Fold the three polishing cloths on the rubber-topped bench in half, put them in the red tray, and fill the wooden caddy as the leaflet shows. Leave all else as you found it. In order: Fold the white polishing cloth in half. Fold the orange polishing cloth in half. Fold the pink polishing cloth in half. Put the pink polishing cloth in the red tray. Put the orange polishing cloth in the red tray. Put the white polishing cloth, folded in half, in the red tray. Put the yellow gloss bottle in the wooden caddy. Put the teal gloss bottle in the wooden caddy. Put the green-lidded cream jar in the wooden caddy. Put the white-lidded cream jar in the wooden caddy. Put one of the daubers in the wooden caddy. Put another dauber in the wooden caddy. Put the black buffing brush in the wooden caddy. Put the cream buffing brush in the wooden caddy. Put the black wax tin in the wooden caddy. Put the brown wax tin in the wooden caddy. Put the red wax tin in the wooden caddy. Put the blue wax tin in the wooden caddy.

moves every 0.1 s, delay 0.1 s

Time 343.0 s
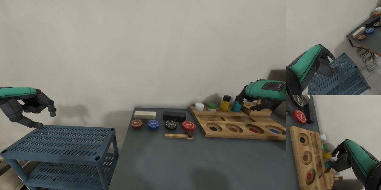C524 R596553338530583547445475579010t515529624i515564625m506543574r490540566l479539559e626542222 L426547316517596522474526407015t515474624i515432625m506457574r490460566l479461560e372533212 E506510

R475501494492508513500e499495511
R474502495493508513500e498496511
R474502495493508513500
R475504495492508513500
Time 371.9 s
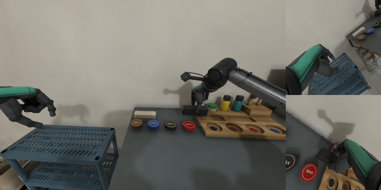C524 R564566359500600499512501599019t515523624i516568625m506545563r490542556l478542551e603549267 L426546316517596522474526407015t515474624i515432625m506457574r490460566l479461560e372533212 E506510

R540502496
R534503496500499500500
R526504497500499500500
R516504498
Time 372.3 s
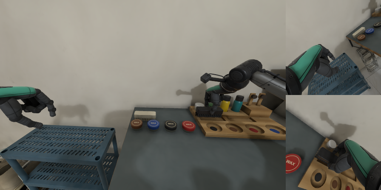C524 R578568357500600500510500600019t515523624i516568625m506545563r490542556l478542551e609550260 L426546316517596522474526407015t515474624i515432625m506457574r490460566l479461560e372533212 E506510

R509504499
R504503500
hold
hold
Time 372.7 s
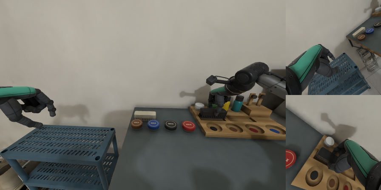C524 R581569357500600500510500600019t515523624i516568625m506545563r490542556l478542551e610550259 L426546316517596522474526407015t515474624i515432625m506457574r490460566l479461560e372533212 E506510

hold
R500500499
R500501499
R501502499
R501502499500499500500
R500502499
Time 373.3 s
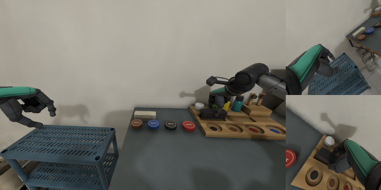C524 R581570357500600500509500600019t515523624i516568625m506545563r490542556l478542551e610551259 L426546316517596522474526407015t515474624i515432625m506457574r490460566l479461560e372533212 E506510

R500502500
R500502500
R500502500
hold
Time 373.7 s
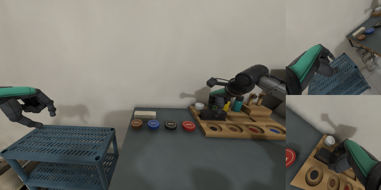C524 R581571357500600500509500600019t515523624i516568625m506545563r490542556l478542551e610551259 L426546316517596522474526407015t515474624i515432625m506457574r490460566l479461560e372533212 E506510

Rt502515497r500501500
hold
hold
hold
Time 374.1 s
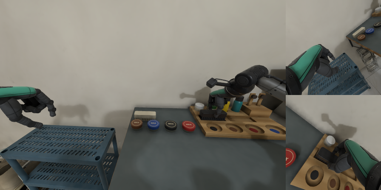C524 R581571357500600500509500600019t516523624i516569626m506545563r490543556l478542551e610551259 L426546316517596522474526407015t515474624i515432625m506457574r490460566l479461560e372533212 E506510

R500500500
hold
R500501501
R500502500
R500503500
R501503500
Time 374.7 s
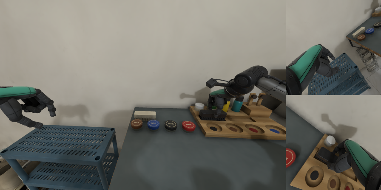C524 R581572357500600500509500600019t516523624i516569626m506545563r490543556l478542551e610551259 L426546316517596522474526407015t515474624i515432625m506457574r490460566l479461560e372533212 E506510

R500503500
R500504499
R500504499
hold
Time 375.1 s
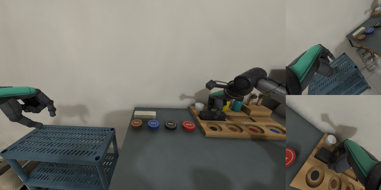C524 R581574357500600500509500600019t516523624i516569626m506545563r490543556l478542551e610552258 L426546316517596522474526407015t515474624i515432625m506457574r490460566l479461560e372533212 E506510

R500502500
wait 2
R500501500t501511498i501489498
Rt500504499i500496499
Rt500499500i500501500
Rt500499500i500501500
Rt500498500i500502500
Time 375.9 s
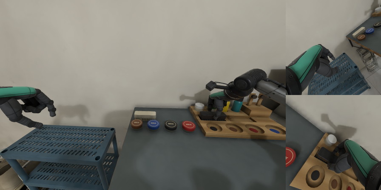C524 R581574357500600500509500600021t515522624i515570626m506545563r490543556l478542551e610552258 L426546316517596522474526407015t515474624i515432625m506457574r490460566l479461560e372533212 E506510

R500499500t500498500i500502500
Rt500494500i500506500m500500502r500499501l500499501
Ri500507500m500499506r500497503
Rt500497500i500505500m500500506r500498506l500499504
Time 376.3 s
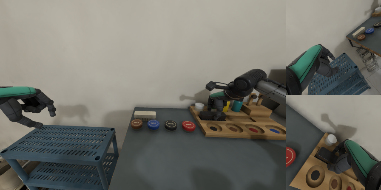C524 R581574357500600500509500600029t515517624i515576626m506544565r490541557l478541551e610552258 L426546316517596522474526407015t515474624i515432625m506457574r490460566l479461560e372533212 E506510

Rm500500506r500499504l501497505
Rm500500506r500500503l501498506
R500497500r500500502
R500492500r500500502l500501503
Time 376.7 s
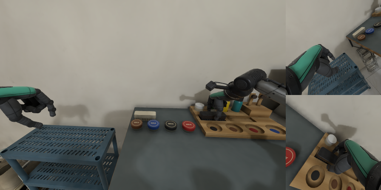C524 R581574357500600500509500600030t515516624i515578626m506544573r490540562l478539558e610552258 L426546316517596522474526407015t515474624i515432625m506457574r490460566l479461560e372533212 E506510

R499487500r500500502l501500502
R498483500r500500502
R493484500r500500502
R486488501r500500502
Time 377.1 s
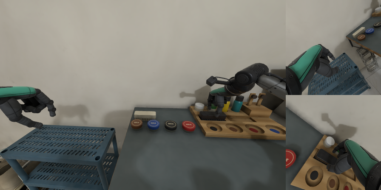C524 R580568357500600500509500600030t515516624i515578626m506544574r490540565l479539560e609550260 L426546316517596522474526407015t515474624i515432625m506457574r490460566l479461560e372533212 E506510

R474493502
R461495503500501500500e486496515
R450496503e481495519
R444496504e477497521
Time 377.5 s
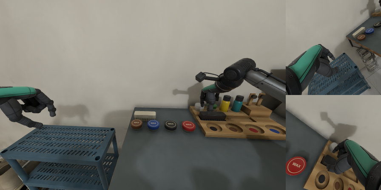C524 R569566358500600500510500600030t515516624i515578626m506544574r490540566l479539560e606550264 L426546316517596522474526407015t515474624i515432625m506457574r490460566l479461560e372533212 E506510

R443498504e473497523
R445498505e472497522
R448499505e471496520
R449501505e470497519
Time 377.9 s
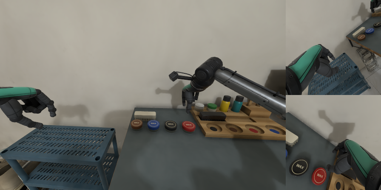C524 R544565361500600499510500600030t515516624i515578626m506544574r490540566l479539560e593548275 L426547316517596522474526407015t515474624i515432625m506457574r490460566l479461560e372533212 E506510

R449501506
R449503506
R450502506
R452503506
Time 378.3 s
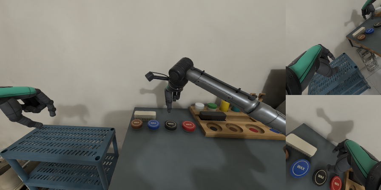C524 R524566363501600499510501600030t515516624i515578626m506544574r490540566l479539560e579546282 L426546316517596522474526407015t515474624i515432625m506457574r490460566l479461560e372533212 E506510

R457504505501500501500
R462505504
R468506503e475496505
R472508503
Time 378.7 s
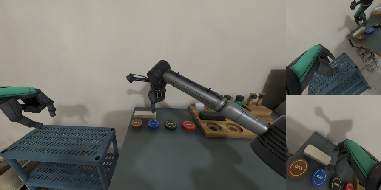C524 R508568365500600499510501600030t515516624i515578626m506544574r490540566l479539560e566545285 L426546316517596522474526407015t515474624i515432625m506457574r490460566l479461560e372533212 E506510

R479508502
R485509501
R493505501
R497502500
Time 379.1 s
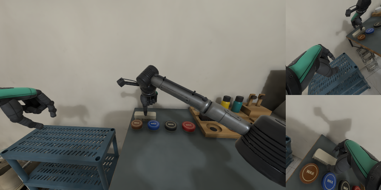C524 R501572366500600500510500600030t515516624i515578626m506544574r490540566l479539560e561546286 L426547316517596522474526407015t515474624i515432625m506457574r490460566l479461560e372533212 E506510

hold
hold
R500502500
R500504500
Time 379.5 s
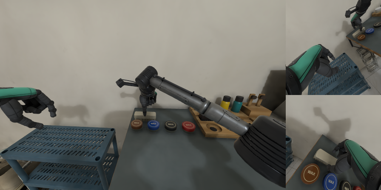C524 R501572366500600500510500600030t515516624i515578626m506544574r490540566l479539560e561546286 L426547316517596522474526407015t515474624i515432625m506457574r490460566l479461560e372533212 E506510

R500506500
R500507499
R500508499
R500508500
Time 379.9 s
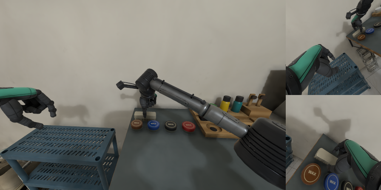C524 R501575366500600500510500600030t515516624i515578626m506544574r490540566l479539560e561548286 L426547316517596522474526407015t515474624i515432625m506457574r490460566l479461560e372533212 E506510

R500506500
R500505500
hold
hold
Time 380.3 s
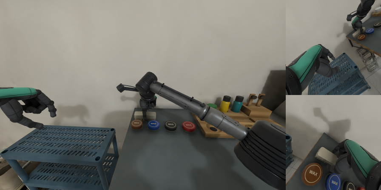C524 R501577366500600500510500600030t515516624i515578626m506544574r490540566l479539560e561549286 L426547316517596522474526407015t515474624i515432625m506457574r490460566l479461560e372533212 E506510

hold
Rt500503500i500497500
Rt500505500i500495500
Ri500495500
Rt500504500i500494500
Rt500504500i500494500
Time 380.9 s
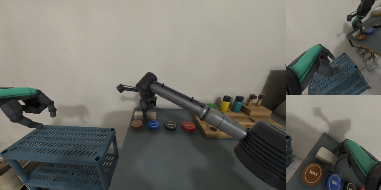C524 R501577366500600500510500600023t515520624i515573626m506544574r490540566l479539560e561549286 L426547316517596522474526407015t515474624i515432625m506457574r490460566l479461560e372533212 E506510

Rt500504500i500494500
Rt500501500i500499500
Rt500504499i500493498
Rt500510498i501488497m500500497r500500497l500500498
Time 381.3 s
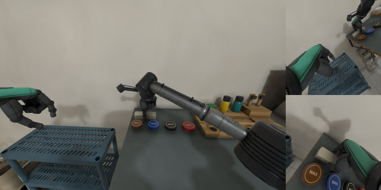C524 R501577366500600500510500600021t515522625i515570626m506544574r490540566l479539560e561549286 L426547316517596522474526407015t515474624i515432625m506457574r490460566l479461560e372533212 E506510

Rt501514497i502484496
Rt501515497m500500497r500500497l501500497
Rm500500497r500500497l501501497
Rt501516496m500500497
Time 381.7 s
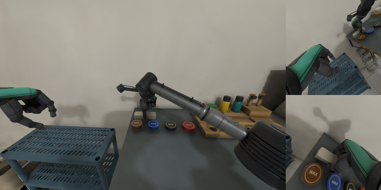C524 R501577366500600500510500600019t515522624i516568625m506544570r490540562l479539557e561549286 L426547316517596522474526407015t515474624i515432625m506457574r490460566l479461560e372533212 E506510

Rm500500497r500500497l500500498
Rm500500497r500500497l500500498
Rt501514497m500500497l500500498
hold
